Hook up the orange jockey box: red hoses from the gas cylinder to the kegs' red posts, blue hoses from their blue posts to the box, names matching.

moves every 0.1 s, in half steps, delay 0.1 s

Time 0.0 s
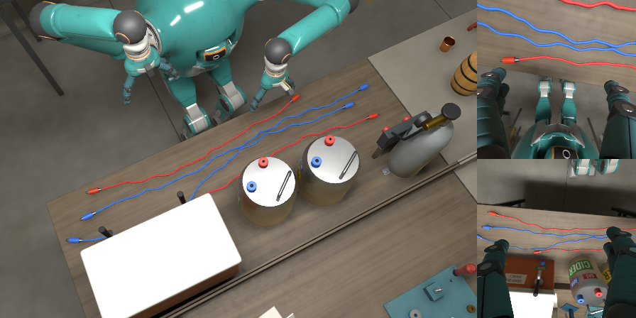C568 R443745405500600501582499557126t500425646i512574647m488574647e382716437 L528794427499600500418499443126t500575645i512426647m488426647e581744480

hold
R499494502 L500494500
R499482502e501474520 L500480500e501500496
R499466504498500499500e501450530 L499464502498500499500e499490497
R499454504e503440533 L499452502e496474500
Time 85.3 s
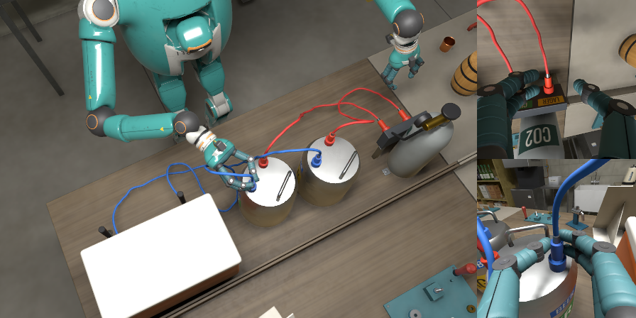C568 R511771347574519436434501425009t500486645i512510646m488514647e399785402 L627777430525596491590480538045t500532645i512469646m488469646e587733505

R500502500t500509495i500497497m500494497
R499504502t500493499i500511499m500507499
Rt500487500i500516500m500511500
R489502510t500486501i500517501m500512500
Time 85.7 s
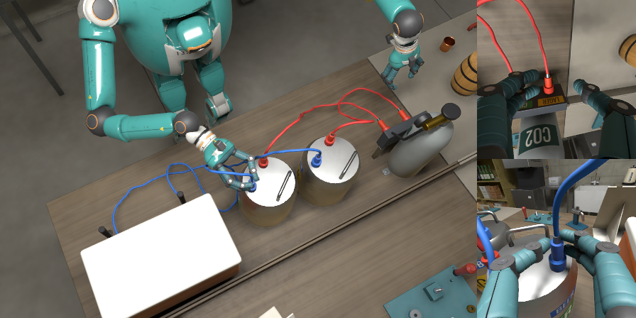C568 R511770347574519435434501425020t500481644i512517646m488519646e399785402 L627777430525596491590480538045t500532645i512469646m488469646e587733505

R471500524t500491501i500510501
R459494536t500497500i500504500m500503500
R450488545
R446482550i500499500e448500507
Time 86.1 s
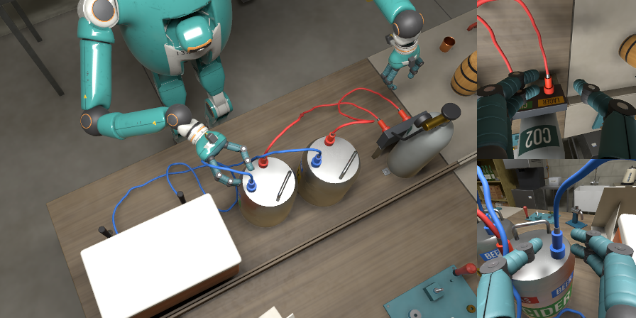C568 R502768355574519435434501425037t500473645i512527646m488527646e391788404 L627777430525596491590480538045t500532645i512469646m488469646e587733505

R446478550e449492505
R447472548e454490505
R449466547e459486503
R456468541
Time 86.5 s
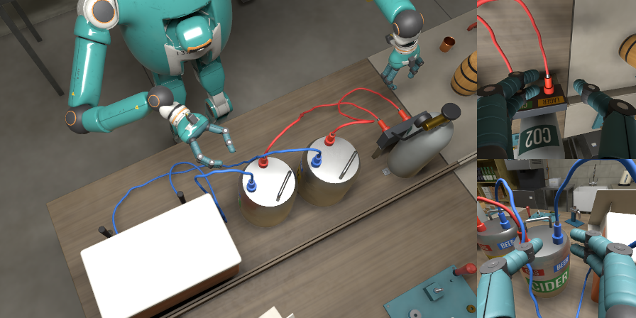C568 R490761365574519435434501425036t500473645i512526646m488526646e381785405 L627777430525596491590480538045t500532645i512469646m488469646e587733505

R466472530499500502500
R477480520
hold
R499498502
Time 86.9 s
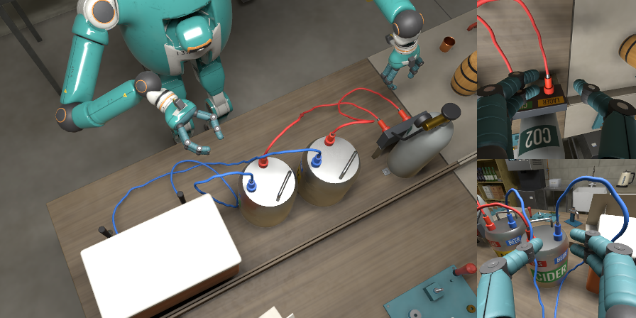C568 R485757370574519435434500425036t500473645i512526646m488526646e377783405 L627778431525596491590480538045t500532645i512469646m488469646e587733505

hold
hold
hold
hold
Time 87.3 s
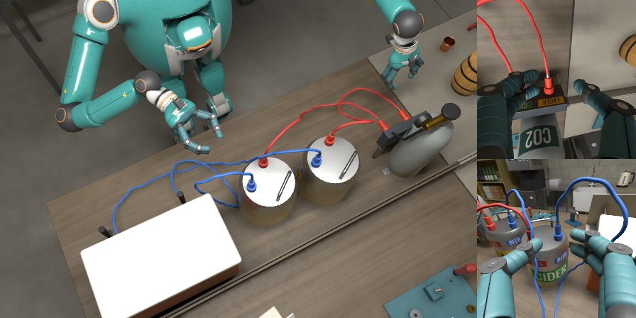C568 R485757370574519435434500425036t500473645i512526646m488526646e377783405 L627778430525596491590480538045t500532645i512469646m488469646e587733505

hold
hold
hold
hold
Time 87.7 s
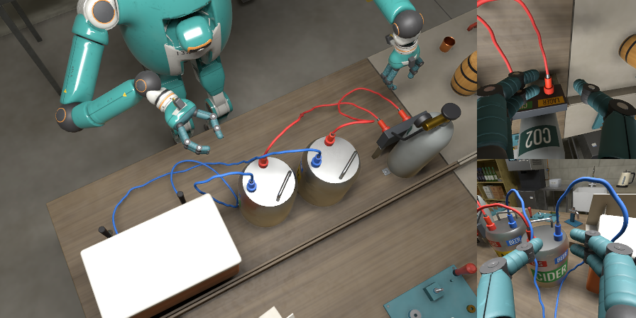C568 R485757370574519435434500425036t500473645i512526646m488526646e377783405 L627778430525596491590480538045t500532645i512469646m488469646e587733505

done
